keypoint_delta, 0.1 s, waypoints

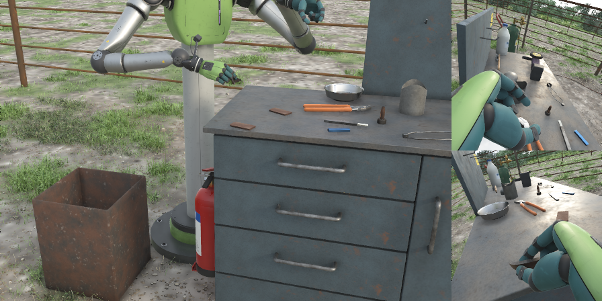R 29 460 1933, 70 60 40, 62 -22 -76, 0, tips 15 38 124, 17 53 125, 6 45 63, -10 42 56, -22 41 51. L 321 228 1866, 6 58 -81, -98 20 7, 18, tips 15 -23 124, 15 -70 125, 7 -43 74, -10 -40 66, -21 -39 59. Camera 1409, 0 37 93, 100 0 0

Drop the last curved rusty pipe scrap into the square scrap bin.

R419520500518499469511500465t501510496i501491497m500500500r500500500l501499501 L500500500503499500495500500t500499500i499501500m500500499r500500499l500500500
